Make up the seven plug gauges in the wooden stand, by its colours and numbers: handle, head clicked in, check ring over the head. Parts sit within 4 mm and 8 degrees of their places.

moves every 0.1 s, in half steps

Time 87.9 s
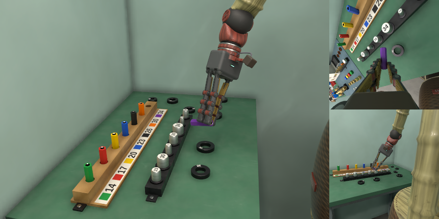C524 R527589438469586460573549548020e604444437

R473494550470528501500
R471494551473528501500
R470494549473528501500
R470494549472528500500
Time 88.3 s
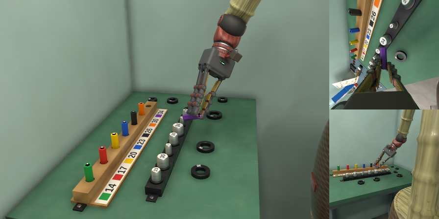C524 R521588449460577450580556522020e599449448

R472494548470528501500
R473494550470528501500
R473494550473528501500
R470494549473528501500
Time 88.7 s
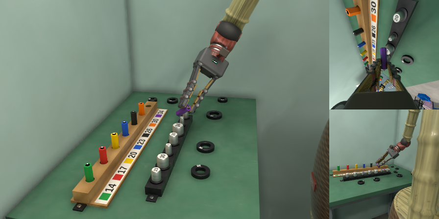C524 R514587459449566444581558494020e595455459

R469494547472528500500
R472494548472528500500
R470494549473528501500
R472492548471528502500
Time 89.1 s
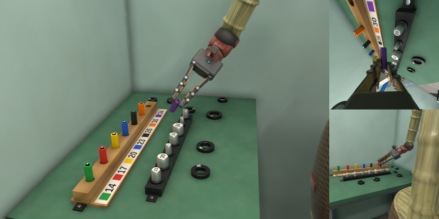C524 R508587470438554443578554467020e593461468

R472492548470528501500
R470494549472530500500
R469494547473530501500
R471492546473528501500
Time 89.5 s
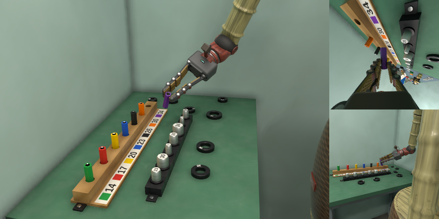C524 R501586480427543447568544442020e591468475

R472494548472528500500
R470492549470528501500
R470494549471528502500
R472494548473528501500
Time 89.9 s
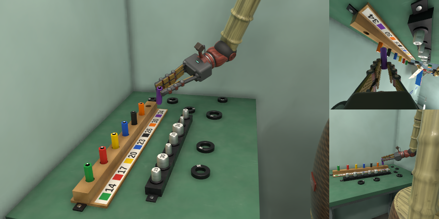C524 R495585491417532454555530422020e589473481

R472492548472530500500
R472492548472530500500
R470492549472528500500
R470496549473528501500
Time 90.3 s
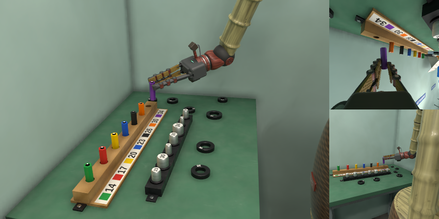C524 R488585502409525465538512408020e587478484

R475504542475526500500
R483516530482520501500
R491520517488512500500
R497514506
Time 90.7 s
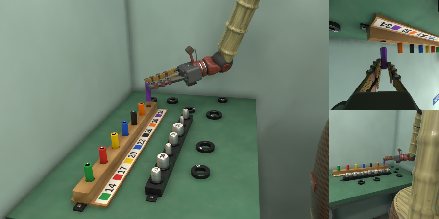C524 R485588508406521474527500404020e585483486

R500504500
R502500496
hold
hold
R501496497
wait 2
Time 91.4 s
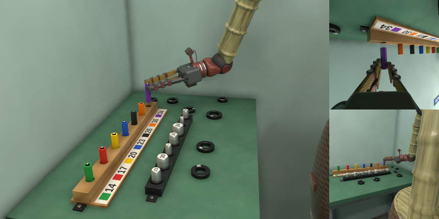C524 R485589508406521474527500404020e585483487

hold
hold
R502494495
R501494493
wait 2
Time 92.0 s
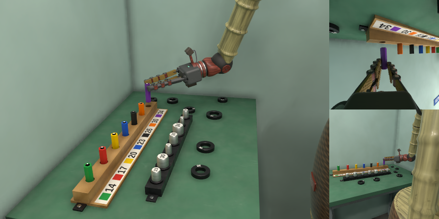C524 R485589507406521474527500404020e584483486

hold
R500508500
R498520501497502499500
R498524501
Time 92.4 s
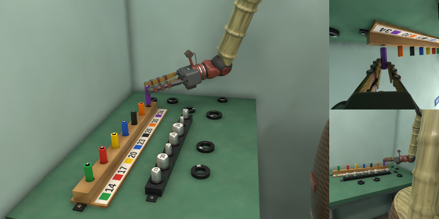C524 R484592508406521474526499403020e584485487

R500518500499500498500
R501520497
R502524496
R502528496
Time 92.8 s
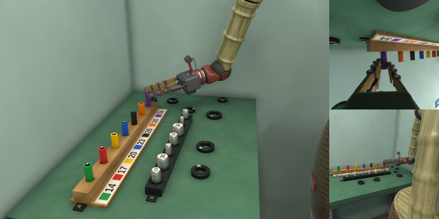C524 R484597508406522474526499404020e582489489

R501526497
R502516499
hold
hold
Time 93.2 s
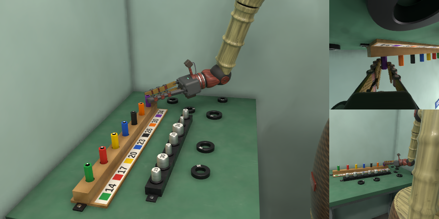C524 R484600508406521474526499404020e581492490

hold
R501498497500500500510
R501498497500500500508
hold
hold
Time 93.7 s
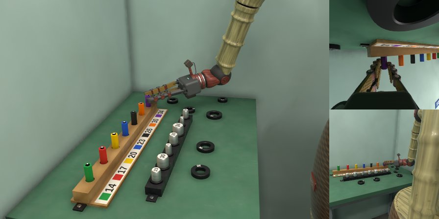C524 R484600508406521474526499404021e581492490

hold
hold
hold
hold
R517468502502500499500
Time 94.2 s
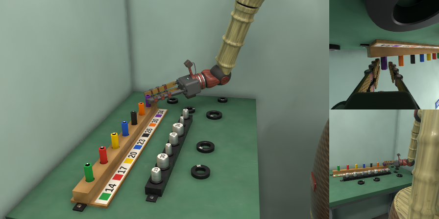C524 R484600508406521474526499404028e581492490

R530442504503498498506
R530440499513490499500
R520468491524480498500
R511488487530474497500
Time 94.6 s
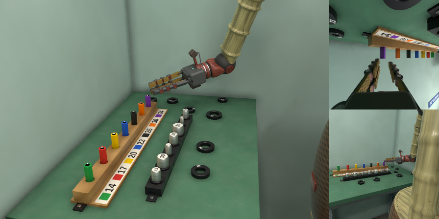C524 R489592508408525470533507406032e586484488

R511494487530474497500
R514496485530474497500
R515496487530474497500
R514494488530474497500
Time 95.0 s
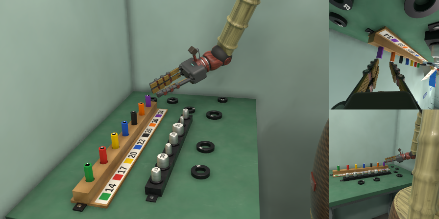C524 R491592505415535460550525417034e588481487

R514496488532474496500
R514496485532474496500
R514498485530474497500
R515498487529476495500
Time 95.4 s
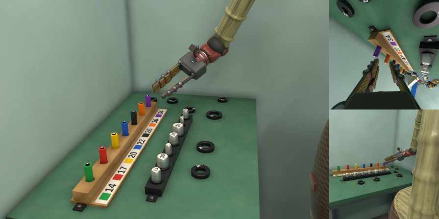C524 R494592503424546454564541435034e589477485

R514496488529474495500
R514494488530474497500
R515496487529474498500
R515498487528472496500
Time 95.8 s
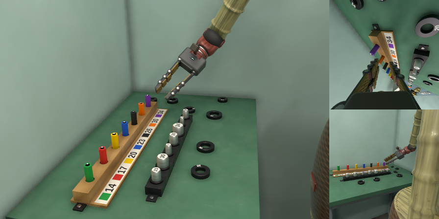C524 R497592501434558452575550457034e589473481

R513496486528472496500
R513496486528472496500
R515496487528472496500
R516496488528470496500
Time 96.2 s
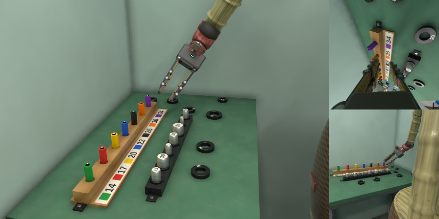C524 R500592498445569452582554484034e589470477

R514496488528470496500
R513496486526470497500
R514498488525470495500
R515496487525470495500
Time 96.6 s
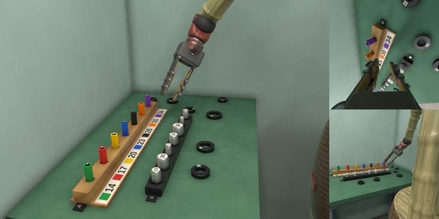C524 R503592496457579456584553512034e588467473

R515496487525468495500
R515496487525468495500
R514498488524468493500
R514496488522468494500
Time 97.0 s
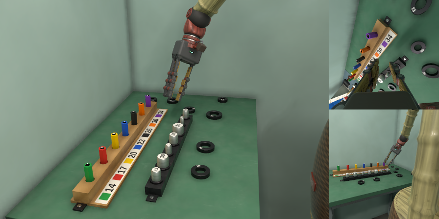C524 R505592494469587462580545539034e587464468

R514496488522468494500
R516496488522468494500
R515496487522468494500
R514496488521468493500
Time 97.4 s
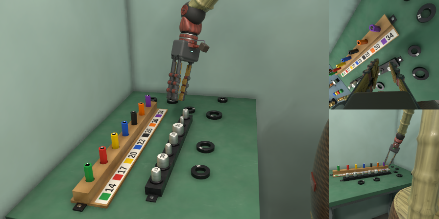C524 R508592492481594470569534563034e586461463

R514496488521466493500
R514496488521466493500
R515496487521468493500
R514496488522468494500
